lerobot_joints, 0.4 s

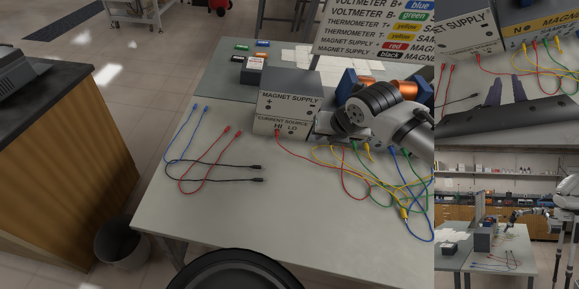R joints 90 103 -85 122 85 -63 37, 709 -191 164, 50 -1 -87, 0 -100 1, 22. Torso joints 605. Base. Head 12 49. Camera 247 16 594, 65 14 -75, 21 -98 0
{"j1.pos": 90.2, "j2.pos": 102.7, "j3.pos": -85.3, "j4.pos": 122.0, "j5.pos": 85.4, "j6.pos": -62.6, "j7.pos": 36.7, "grip.pos": 20, "t1.pos": 605.3, "forward.pos": 0.0, "left.pos": 0.0, "turn_left.pos": 0.0, "pan.pos": 12.0, "tilt.pos": 48.7}

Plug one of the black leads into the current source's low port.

{"j1.pos": 85.3, "j2.pos": 105.0, "j3.pos": -88.0, "j4.pos": 126.4, "j5.pos": 77.1, "j6.pos": -66.6, "j7.pos": 60.4, "grip.pos": 20, "t1.pos": 605.3, "forward.pos": 0.0, "left.pos": 0.0, "turn_left.pos": 0.0, "pan.pos": 12.1, "tilt.pos": 48.5}
